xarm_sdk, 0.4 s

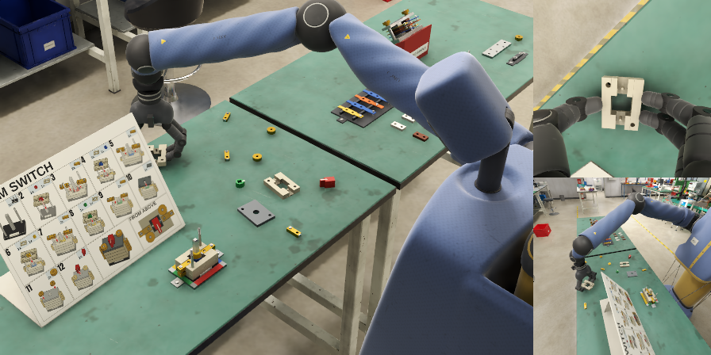R 996 14 18, 0 0 -100, -65 -76 0, 51, tips 0 -39 167, 15 35 164, -15 35 164. Base. Camera -404 939 1236, 57 -54 -62, -69 -72 0
arm.set_servo_cartesian([996.2, 13.6, 17.9, -179.9, 0.0, -40.2])
arm.set_gripper_position(287)
arm.move_thumb(0.0, -38.7, 166.8)
arm.move_index(15.2, 35.1, 164.0)
arm.move_middle(-15.2, 35.2, 163.8)
base.move(0.0, 0.0, 0.0)

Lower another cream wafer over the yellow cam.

arm.set_servo_cartesian([950.0, 29.6, 99.3, -180.2, 0.0, -43.5])
arm.set_gripper_position(201)
arm.move_thumb(0.0, -29.7, 160.8)
arm.move_index(15.2, 29.2, 160.5)
arm.move_middle(-15.2, 29.2, 160.3)
